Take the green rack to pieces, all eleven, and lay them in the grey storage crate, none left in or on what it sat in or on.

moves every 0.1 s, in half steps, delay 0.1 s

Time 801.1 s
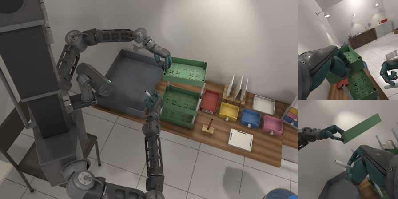C552 R518811498458529586578464551000t515535606i519555608m507545563r490543555e521823357 L535782522528590467413538529000t514459624i521447625m504448624r488451621e414768552

R463528534478494469500e515450538
R463528536480494469500
R464530538480496469500
R466532542478496469500
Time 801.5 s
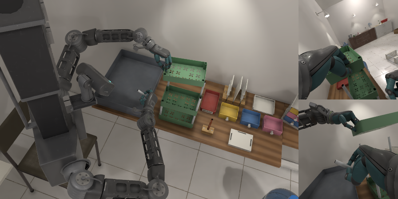C552 R510818506463551578567456560000t515535606i519555608m507545563r490543555e524814366 L535782522528590467413538529000t515459624i521447625m505448625r488451621e414768552

R470536549478496469500
R477542556480496469500
R484548566480494469500t504512494e487454583
R490554575478494469500
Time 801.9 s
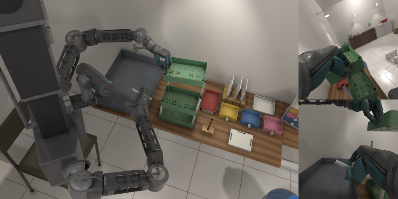C552 R504828518477572566552452571000t515535606i519555608m507545563r490543555e523803385 L535782522528590467413538529000t515459624i521447625m505448625r488451621e414768552

R492556581478496469500
R492558583480496469500
R492558583480496469500e445506601
R492558583480496469500e437532593
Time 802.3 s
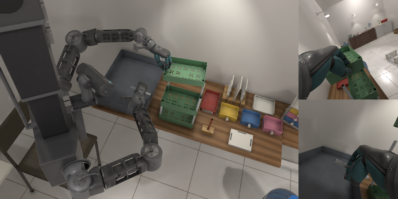C552 R503841536493585552538454580000t517535606i519555608m507545563r490543555e514798406 L535782522528590467413538529000t515459624i521447625m505448625r488451621e414768552

R492560578483496472500e431550584
R492560566486496477500e430562569
R494564545490498484500e439568549 L500500500
R497570523494500491500e453572524
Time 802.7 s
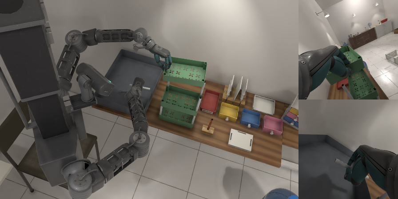C552 R502853550507591542528458586000t517535606i519555608m507545563r490543555e503806419 L535782522528590467412538529000t515459624i521447625m505448625r488451621e414768552

R499568507e467562510
R501562501e477544503
R501548501e483526503
R500532500t503511495i503487490 Lt506463479i497528484m500508496
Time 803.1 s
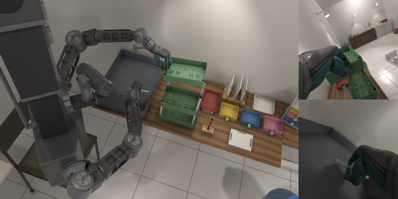C552 R502870552510592539527460588000t517535606i519555608m507545563r490543555e494820423 L535782522528590467412538529000t515459624i521447625m505448625r488451621e414768552

R500514500t501505498i501494496
Rt500499500i500501500
Rt499497500i500502500 Li497527485
Rt500495501i500504500
